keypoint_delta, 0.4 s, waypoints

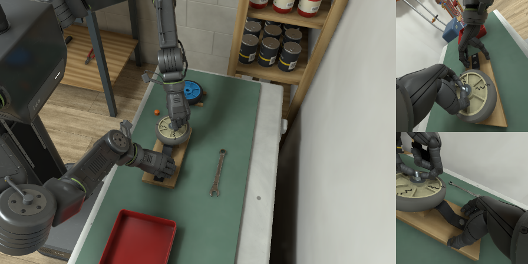R -72 839 521, 9 93 36, 98 -1 -22, 65, tips 12 0 104, 17 78 106, 3 78 105, -10 79 102, -24 80 90. L -33 787 627, 0 100 2, -26 -2 97, 2, tips 15 -28 89, 15 -49 92, 6 -37 57, -8 -33 52, -17 -33 47. Base. Camera 886, 4 79 61, 100 -5 0

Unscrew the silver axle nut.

R502506500499497501490501502t500500500i500500499m500499500r497496501l500500500 L501500504486501481507500509t502486493i504516490m500500496r500500497l500499497 B500500500
